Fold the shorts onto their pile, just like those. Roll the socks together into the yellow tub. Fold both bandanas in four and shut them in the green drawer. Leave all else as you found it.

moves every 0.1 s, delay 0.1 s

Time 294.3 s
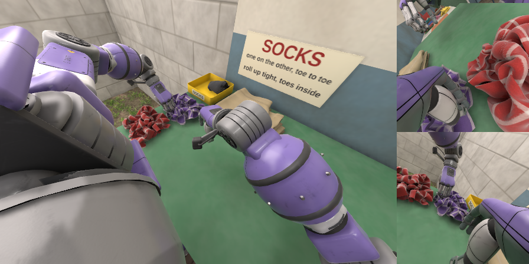C550 R504584322495598520475479595051t514514624i521580625m503580626r487580622e561571238 L458611380509599508429500570000t514450620i520446624m504447624r488448622e424532333 E555550

hold
Lt501509504i501499501m500499501r500503500
Lt501506504i501502501m500502501r500505500
Lm500503501
Lt501500502i500504501m500504501
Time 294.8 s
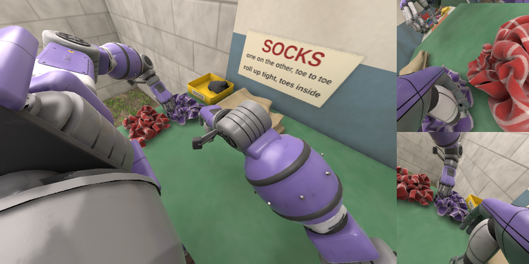C550 R504584322495598520475479595051t514514624i521580625m503580626r487580622e560571238 L458611380509599508429501570000t514456623i521447625m504448625r488452622e424532333 E555550

Lt501497501i500504500m500505500
L499503500t501496500i500505499
L500500500t502491497i499506498m501504498
L502491499500498500500t503478492i498513495m501508496
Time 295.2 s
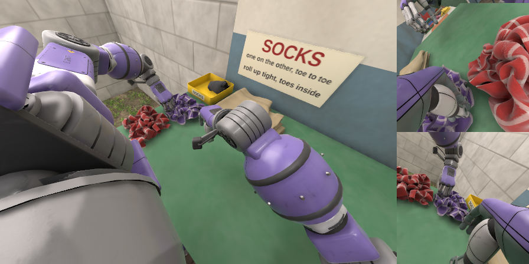C550 R504584322494598520475479595051t514514624i521580625m503580626r487580622e560571238 L458611380509599508429500570000t514457625i522449626m503451627r488453622e424532333 E555550

L505481499500497499500t504469486i497519491m501511494
L506477499499497499500t505470486i498520491
L507477499499497499500t505471486
L504484499t505473487
